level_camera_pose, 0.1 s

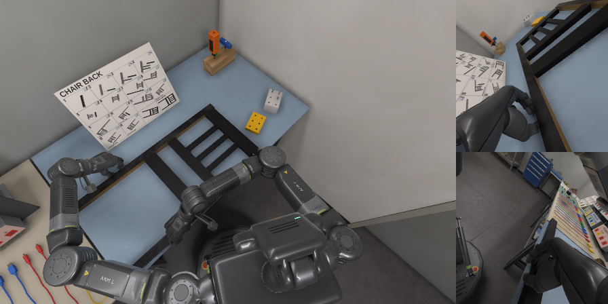R -117 911 70, 2 100 -2, -67 0 -75, 21, tips 15 29 125, 23 64 125, 8 67 126, -10 40 66, -21 39 60. L -422 909 324, -1 100 2, -67 1 -75, 21, tips 15 -29 125, 21 -65 126, 7 -64 125, -10 -40 66, -22 -39 60. Base. Camera 930, 6 90 43, 100 -7 0
R471728268502600498433500425021t500500500i500500500m500500500r500500500l500500500 L395727331499600502433501425021t500500500i500500500m500500500r500500500l500500500 B500500500

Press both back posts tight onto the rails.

R468728271500600500430500429018t499500500m494492498 L397728329500600500430501429021t501501501i509500500m500500499
